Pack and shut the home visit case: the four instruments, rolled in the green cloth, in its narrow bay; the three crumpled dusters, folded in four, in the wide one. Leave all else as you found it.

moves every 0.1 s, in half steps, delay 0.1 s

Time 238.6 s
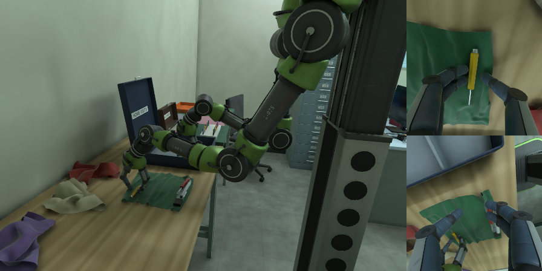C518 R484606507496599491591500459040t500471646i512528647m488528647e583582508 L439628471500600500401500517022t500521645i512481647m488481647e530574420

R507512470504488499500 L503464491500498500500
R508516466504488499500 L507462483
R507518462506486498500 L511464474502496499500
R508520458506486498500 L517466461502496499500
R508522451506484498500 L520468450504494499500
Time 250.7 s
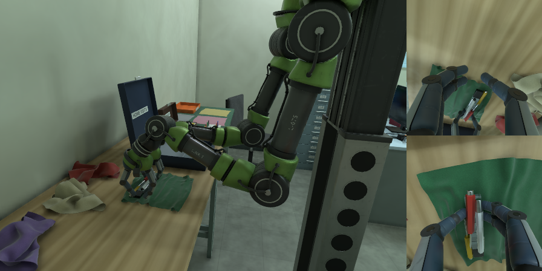C518 R450629494500600500598500481022t500480645i512519646m488519646e553577504 L454610432499600506400500491022t500521645i512481647m488481647e549581404

hold
hold
Rt500508498i500493498m500493498
R503498501t500501500i500499500m500499500
Rt500498500i500502500m500501500
Rt500498500i500503500m500503500
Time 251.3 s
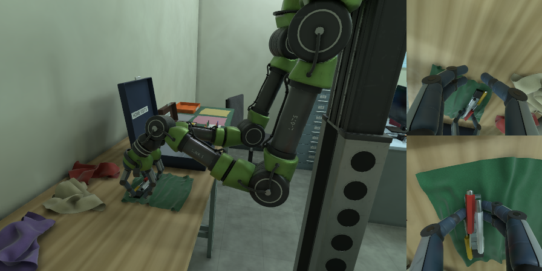C518 R450629494500600500598500481024t500479645i512520647m488520647e553577504 L454610432499600506400500491022t500521645i512481647m488481647e549581404

Rt500497500i500504500m500504500
Rt500497500i500504500m500504500
hold
Rt500498500i500502500m500502500
Rt500498500
Rm500501500
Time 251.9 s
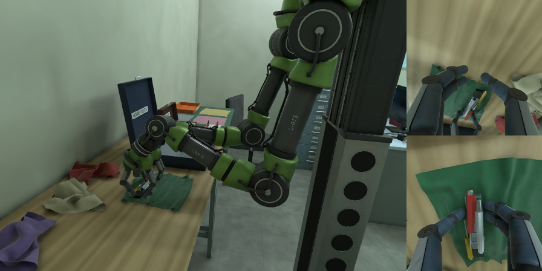C518 R450629495500600500598500481034t500474645i512525647m488525647e553578504 L454610432499600506400500491022t500521645i512481647m488481647e549581404

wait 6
R502496499t500495500i500505500m500505500 L503500501t500508500i500492500m500492500
R502492499 L504500501t500512500i500488500m500488500
R502486499i500505500 L506500505
R503482501 L508500506500502500500t500506500i500494500
R503476501 L511502509500504500500
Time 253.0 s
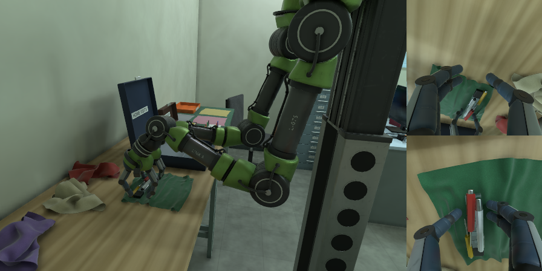C518 R450628494500600500598500481045t500468645i512530647m488530647e553578504 L454610432499600506400500491043t500531646i512470647m488471647e550581403

R503472501 L512504511500506500500
R503470501 L514504512500506500500
R506470500 L515504514500506500500
R515470501 L520504517498508501500
R528472502 L528506523498512501500
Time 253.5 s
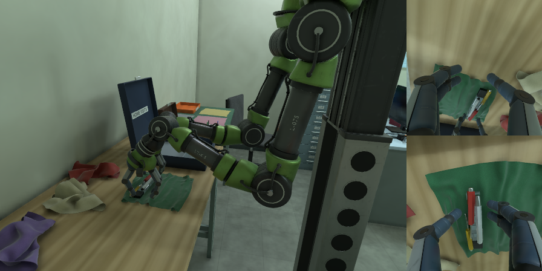C518 R450623495500600500598500481045t500468645i512531647m488531647e553577504 L456611434500600506400500495045t500532646i512470647m488469647e551581403

R542474501498498501500 L536508528498516501500
R555474501 L544510534500518500500
R566476502497498499500 L550510539500520500500
R570478501 L553512540500520500500
R571482500497498499500 L553514540497520499500
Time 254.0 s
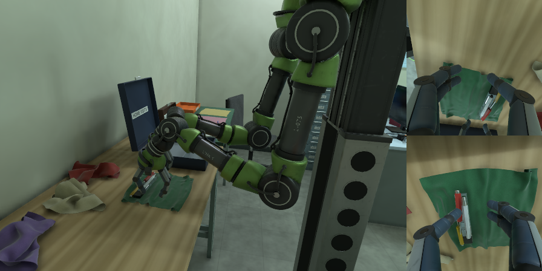C518 R459618495499600499598500482046t500468645i512531647m488531647e560579505 L464613441500600505400500506045t500532646i512470647m488469647e556582402

R571488500 L549514537497516499500
R571496500 L544516532498512501500
R571504498 L540518527498508501500
R570512497 L537520524
R570518495 L533520519
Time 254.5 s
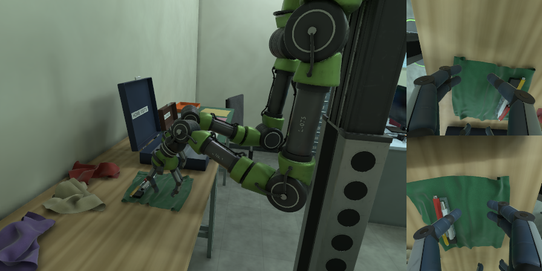C518 R473616495500600498599500483046t500468645i512531647m488531647e572582506 L473616447500600503401500516045t500532646i512470647m488469647e561582400

R565520494 L530520516
R557518494 L526518515
R545514496 L520514510498500501500
R531510499 L515510508
R518506498
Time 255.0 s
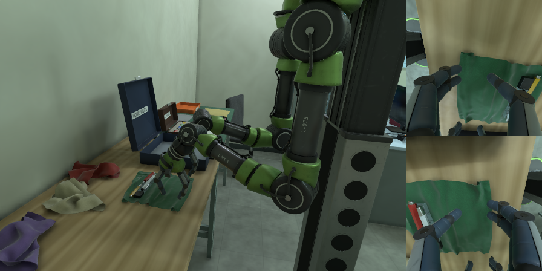C518 R485620494500600498599500483046t500468645i512531647m488531647e585582509 L478620450500600502401500516045t500532646i512470647m488469647e564582398

hold
hold
hold
R502502499 L503504501
R503508501 L503508501
R503514501 L503514503
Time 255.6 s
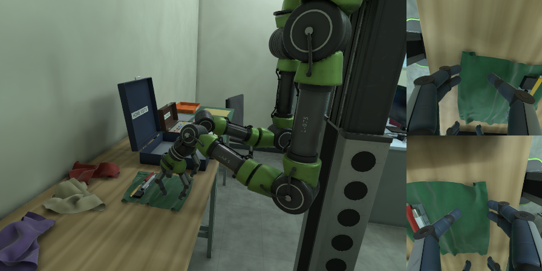C518 R486621494500600498599500483046t500468645i512531647m488531647e587582509 L479621451500600502401500516045t500532646i512470647m488469647e564582397

R503520501 L503520503
R501524502502500499500 L502524506
R501526502 L502526506498502501500
R500526500 L502524508
R502524499 L504524507498500501500
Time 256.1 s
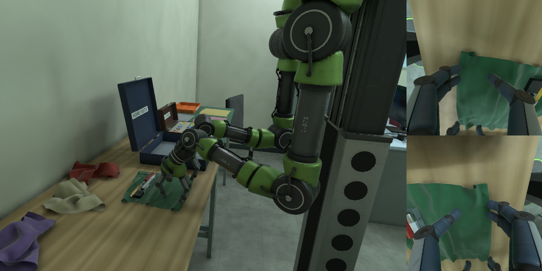C518 R486625494500600499599500483046t500468645i512531647m488531647e587582509 L479625452500600501401500517045t500532646i512470647m488469647e565582397

R502520499503500501500 L504520505
R503516501 L503516503
hold
hold
R500500500
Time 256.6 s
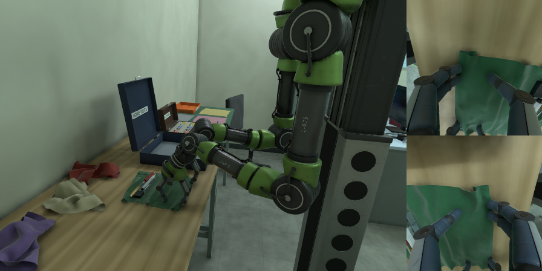C518 R486629494500600500599500483046t500468645i512531647m488531647e588582509 L479629453500600500401500516045t500532646i512470647m488469647e565582397

L500500500
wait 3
R502500499 L502500499
R502502499 L502504499
R502504499 L502506499
R502506499 L502508499
R502506499 L502508499
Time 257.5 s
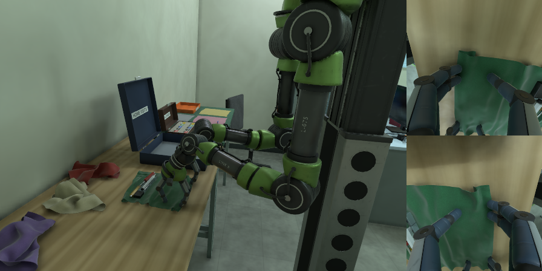C518 R486630494500600500599500483046t500468645i512531647m488531647e588582509 L479630453500600500401500516045t500532646i512470647m488469647e564582397

R502508499 L502510499
Li500499500
Rm500501500
hold
hold
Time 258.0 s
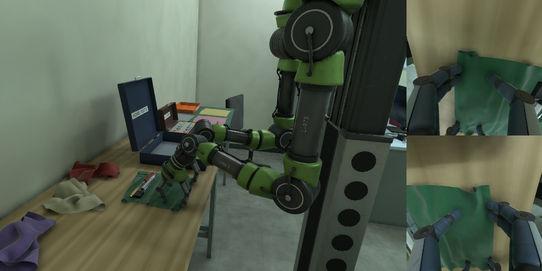C518 R486630494500600500599500483045t500468645i512531646m488530646e588582509 L479630453500600500401500517045t500532645i512469646m488469646e564582398

hold
Rt500505500i500495500m500496500 Lt500495500i500504500m500505500
L502508499
L502506499
Rt500505500i500495500m500496500 Lt500495500i500504500m500504500
Rt500505500i500495500m500496500 Lt500495500i500504500m500504500
Rt500505500 Lt500495500i500504500m500504500
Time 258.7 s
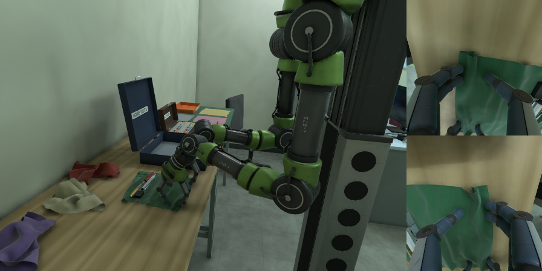C518 R486630494500600500599500483037t500473645i512527646m488527646e587582509 L479630453500600501401500517038t500527645i512473646m488473646e564582398

Rt500505500i500496500m500496500 Lt500495500i500504500m500504500
R503504501t500505500i500496500 Lt500495500i500504500m500504500
Rt500505500i500496500m500496500 Lt500495500m500504500
R503506501t500505500i500496500 Lt500496500i500504500m500504500
Rt500505500i500496500m500497500 Lt500496501m500504501
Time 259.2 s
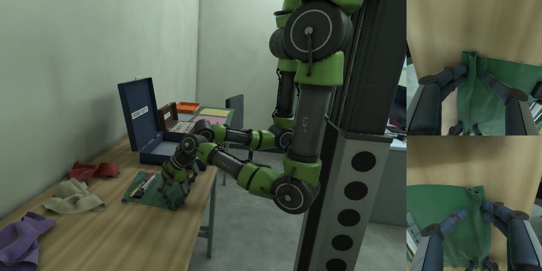C518 R486630494500600500599500483024t500481645i512521646m488522646e588582509 L479630453500600501401500516024t500520645i512478646m488478646e564582397

Rt500504500i500496501m500497501 Lt500496501i500503501
Rt500504500m500497501 Lt500495500i500503500m500504500
Rt500504501i500496501m500497501 L504508499t500494500i500504501m500505500
Rt500504500i500495500m500496500 Lt500494500i500505500m500505500
Rt500505500i500495500m500496500 Lt500495500m500504500
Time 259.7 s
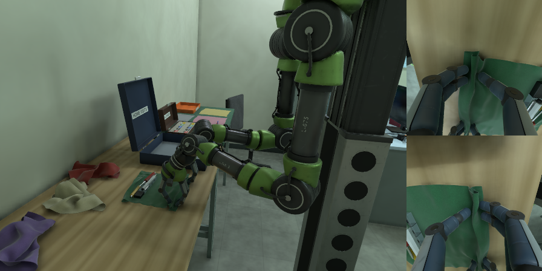C518 R486630494500600500599500483015t500486645i512516647m488518646e588582509 L479630453499600501401499516015t500515646i512482646m488482646e564582397

R502506499t500506500i500495500m500495500 Lt500495500i500505500m500505500
Ri500495500 L504506499t500495500i500504500m500505500
Rt500505500i500496500m500496500 Lt500495500i500504500
Rt500505500i500495500m500496500 Lt500495500i500505500m500505500
Rt500505500i500495500m500496500 Lt500495500m500505500
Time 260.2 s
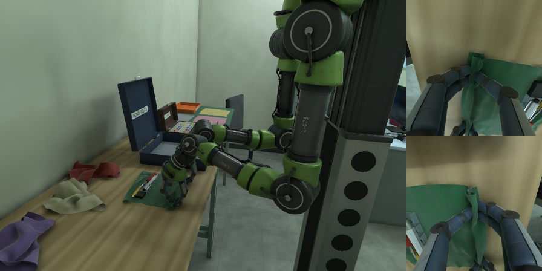C518 R486630494499600500599501483002t500492646i512509646m488513646e588582509 L479630453500600501401499516002t500508646i512488646m488489646e564582397

Rt500505500m500496500 Lt500499500i500505500m500505500
Rt500500499i500494500m500496501 L503508497i500505500m500506500
Ri500499499m500495500 Lt500500499i500506499m500506499
Rt500500499m500494500 L503508497i500506499m500502499
Rm500494499 L501506497i500506499
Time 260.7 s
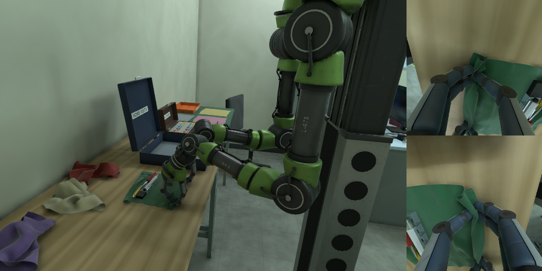C518 R486630494499600500599501483000t500493646i512507647m488508647e588582509 L479630453500600501401499516000t500507646i512491647m488492647e564582397

Rt500501500m500494500 Lt500496499i500503499m500503499
Rt500509496i500493497m500493497 Lt500484493i500511495m500513495
R503506501t500520489i500484493m500485492 Lt500474484i500519489m500521489
Rt500530480i500476487m500477486 L501508497t500469479i500524486m500525486
hold
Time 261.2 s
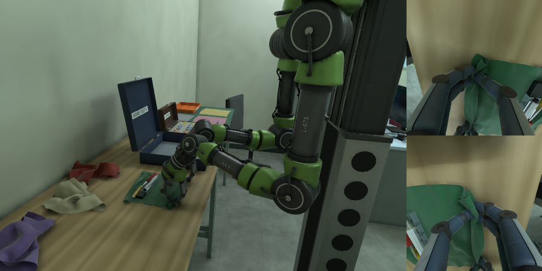C518 R486630494499600500599501483000t500493646i512506646m488505647e588582509 L479630453500600501401500517000t500507646i512493647m488494647e564582397

hold
hold
hold
R503506501
hold
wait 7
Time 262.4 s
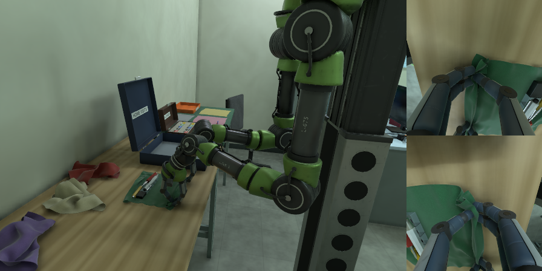C518 R486630494499600500599501483000t500494645i512505645m488505646e588582509 L479630453500600501401499517000t500506645i512493646m488494646e564582397

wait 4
R503504501 L503504497
R503498501 L501498497
R503490501 L501490497497500499500
R501478502499500498500 L501478497
R498468501499500498500 L497468499
R494460502499500496500 L496460499499502498500
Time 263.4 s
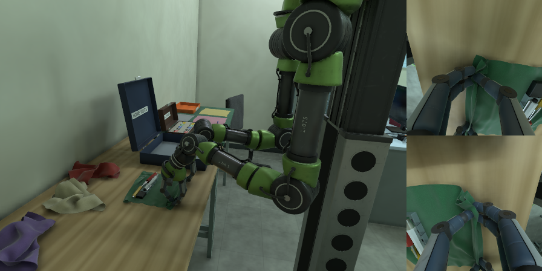C518 R486628494500600500599500483000t500494645i512505645m488504646e587582509 L479628453500600500401500517000t500506645i512494646m488494646e564582398

R492458502t500529481 L492458501499502496500
R486458502498500494500 L486458502500500494500
R482458504498500494500 L482458504500500494500
R480460504498500492500 L480458504500500494500
R480460504498500492500 L480460504499500492500
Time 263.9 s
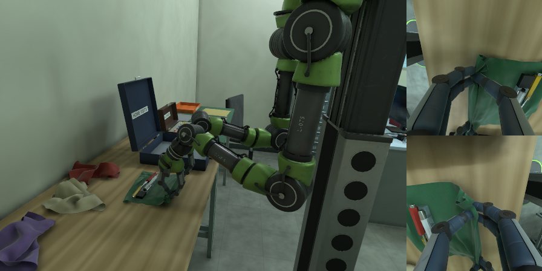C518 R484621495503600499599497483000t500494645i512505645m488504646e583582508 L477621453503600500401503517000t500506645i512494646m488494646e561582400

R478460505498500492500 L478462505499500492500
R477462505498500492500 L477464505499500492500
R472466505497500490500 L473466507499500490500
R468470506499500490500 L469468508499500490500
R466472506498500488500 L466472506498500488500t500471481
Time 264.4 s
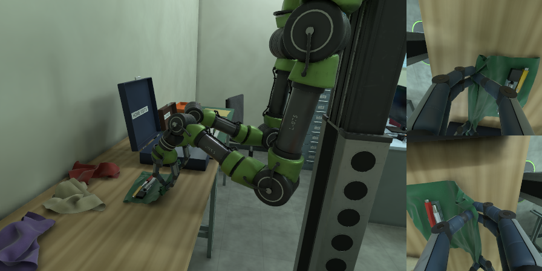C518 R479613496508600497598491483000t500494645i512505645m488504646e573582507 L472613454508600499402508517000t500506645i512494646m488494646e553581405

R464474507498500488500 L464474507498500488500
R464474507498500486500 L464474507498500486500
R467476508498500488500 L466474506498500488500
R471478507499500490500 L470476505499500490500
R478484505499500492500 L478482505499500492500
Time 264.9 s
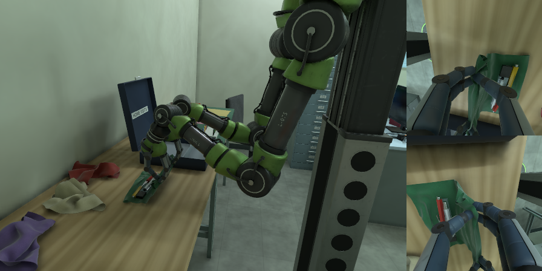C518 R472608497517598496597482484000t500494645i512505645m488504646e560580506 L465608456517598498403517517000t500506645i512494646m488494646e542579412

R486488502 L486488502
R494492502 L494494502499500496500
hold
hold
hold
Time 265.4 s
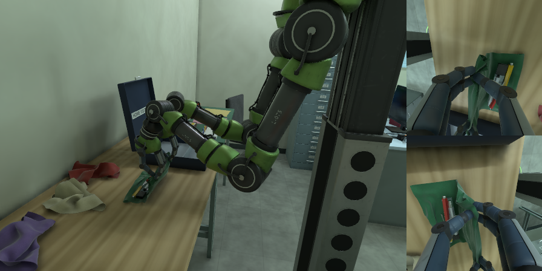C518 R469606498521598495596479484000t500494645i512505645m488504646e555578505 L462606457521598498404521517000t500506645i512494646m488494646e537577414

hold
R498500501 L497498499
R492498501 L492498501
R482498502 L482498502
R472496505 L474498504
R462498506 L464498505
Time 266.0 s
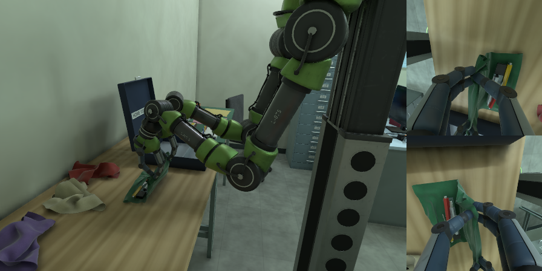C518 R467606498521598495596479484000t500494645i512505645m488504646e554578505 L460606457522598497404522517000t500506645i512494646m488494646e536577415

R456498508 L458498507
R454502508 L454500506
R454504508 L454504506
R454508508 L454508506
R454512508 L454512508
